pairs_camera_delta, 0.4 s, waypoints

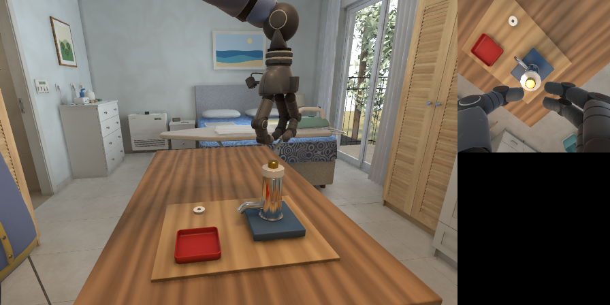R 114 -27 588, 1 96 28, 66 -21 72, 33, tips 0 -28 159, 15 27 160, -15 27 160. Base. Camera 1197, -1 -96 -28

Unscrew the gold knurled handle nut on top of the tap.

position x=-3 y=+65 z=+11 rotation rx=+0.4 ry=+0.1 rz=-0.3 grip=+1 thumb thumb_x=+0 thumb_y=+0 thumb_z=+0 index index_x=+0 index_y=+0 index_z=+0 middle middle_x=+0 middle_y=+0 middle_z=+0 | base forward=+0 left=+0 turn_left=+0.0
